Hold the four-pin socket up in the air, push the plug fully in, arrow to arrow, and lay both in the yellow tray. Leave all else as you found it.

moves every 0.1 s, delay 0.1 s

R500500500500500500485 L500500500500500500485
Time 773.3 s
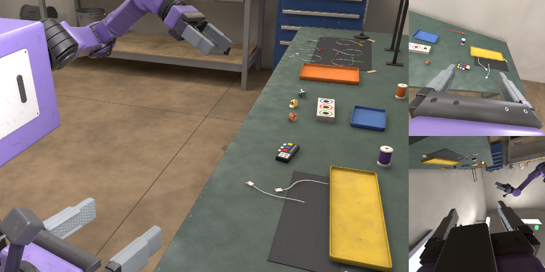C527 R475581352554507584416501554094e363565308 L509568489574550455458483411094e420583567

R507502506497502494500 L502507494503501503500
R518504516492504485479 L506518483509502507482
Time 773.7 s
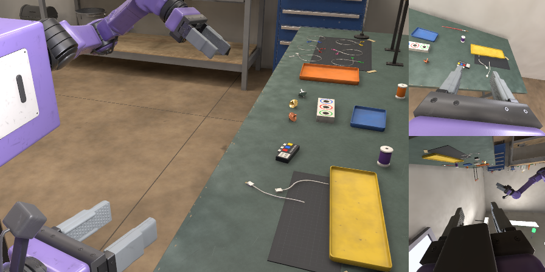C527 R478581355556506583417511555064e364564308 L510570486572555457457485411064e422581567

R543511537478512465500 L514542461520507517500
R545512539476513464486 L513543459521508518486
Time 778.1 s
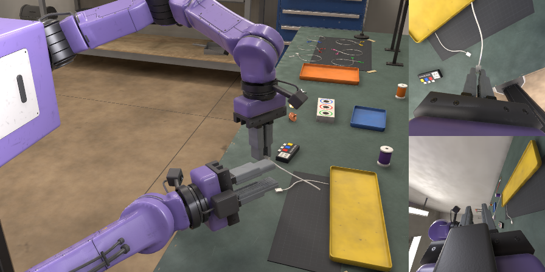C527 R528594400590487542521597487023e405618341 L530607435509599494416504446010e479545509

R530495514 L536465448496510490500
R539494518 L533470453496509491500
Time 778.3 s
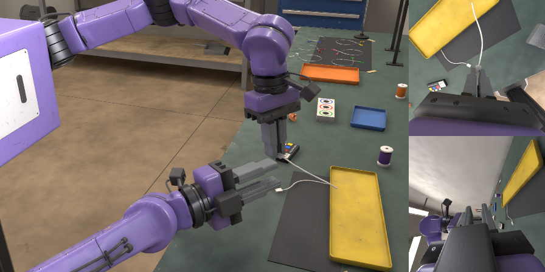C527 R531594401590486542521597487023e406617341 L536601427513599492413508451010e479544502

R540494519 L527476462497508492500
R529495514 L518485475
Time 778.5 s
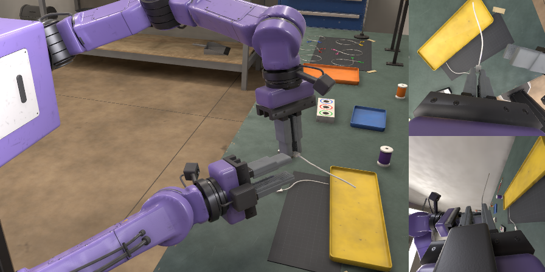C527 R537593404590486542521597487023e411615345 L541596419517598489411510455010e479543493

L509491487
hold
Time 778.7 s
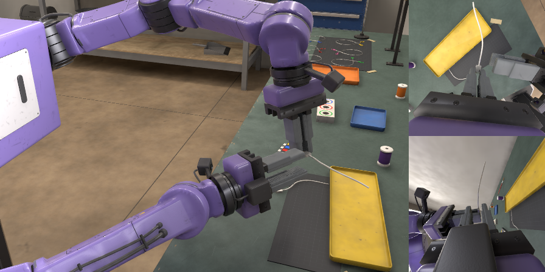C527 R542592406590486542521597487023e416613348 L544594416520597488410513458010e479544487

R501500501
hold
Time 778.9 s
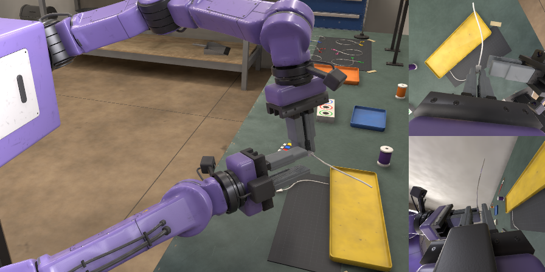C527 R543592406590486542521597487023e418612349 L544593415520597487410513458010e478544485

hold
hold
R506499503
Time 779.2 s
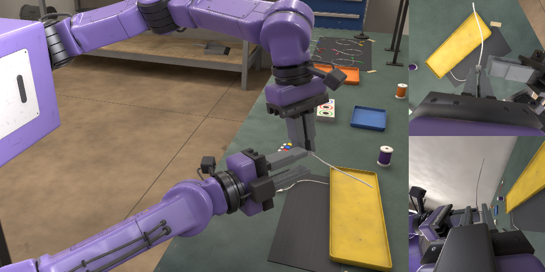C527 R543592406590487542521597487023e418612349 L545593415520597487410513458010e478544485

R511497506
R515497508
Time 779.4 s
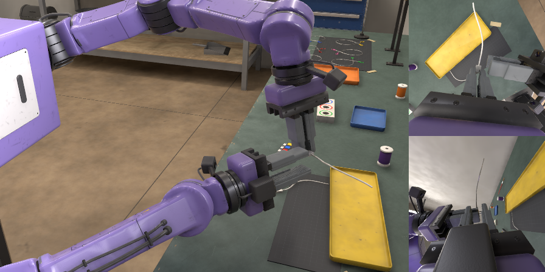C527 R544592407590487542521597487023e418612349 L544593415520597487410513458010e478544485

R515497507
R511498505
